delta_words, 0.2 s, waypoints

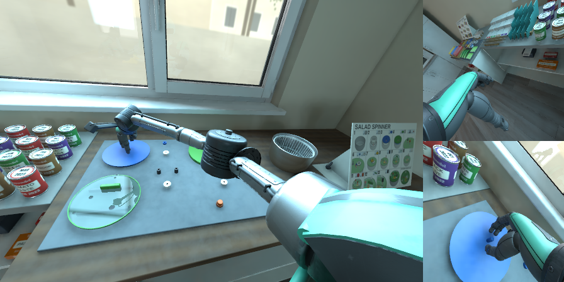R -308 425 523, -1 100 3, -60 -3 80, 30, tips 15 25 125, 24 69 125, 6 70 126, -10 40 66, -22 39 60. L -522 254 -126, 1 100 0, 93 -1 -36, 96, tips 15 12 123, 21 -106 124, 4 -106 125, -13 -107 122, -28 -104 102. Base. Head -39 25. Camera 466, 7 55 83, 99 -13 0

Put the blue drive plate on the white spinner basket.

R right 1 down 3 tipaway 0 open 1t500500500i499500501m500500500r500500500l500500500 L right 0 B500500500
